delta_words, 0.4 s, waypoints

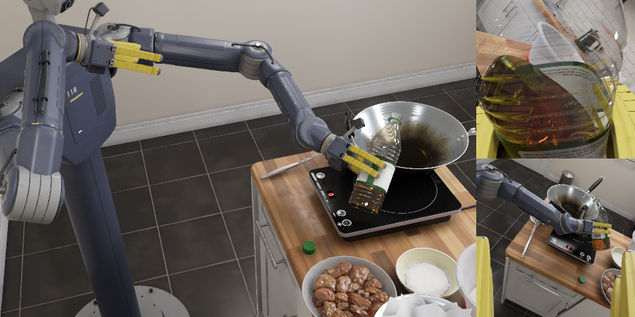R -241 654 1224, 82 42 40, 52 -21 -83, 110. L 332 1001 1175, 74 14 -65, -31 -79 -52, 72. Camera 2097, -3 62 79, 100 5 0

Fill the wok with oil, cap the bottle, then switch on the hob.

R right 0 tipaway 0 L right 36 up 4 near 5 tipnear 11 ccw 6 tipleft 6 close 9
